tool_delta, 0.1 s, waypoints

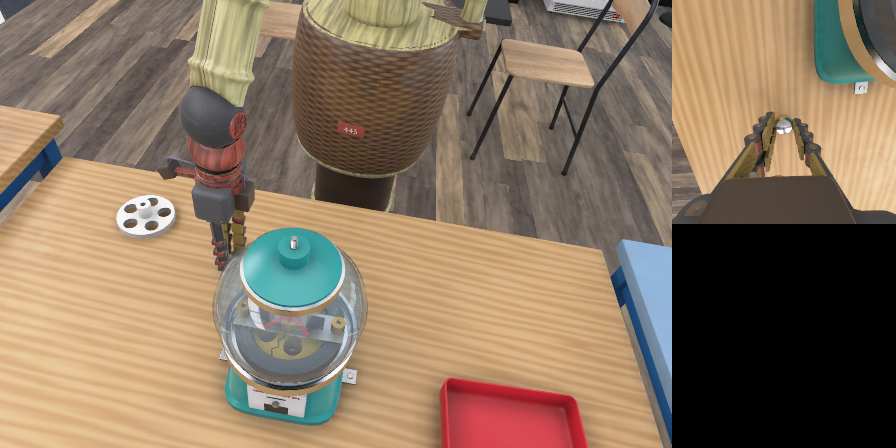R -124 639 516, 0 100 0, -20 0 -98, 28. Base. Camera 1422, 7 73 68, 100 -9 0

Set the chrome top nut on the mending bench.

R501500538499500500490 B500500500
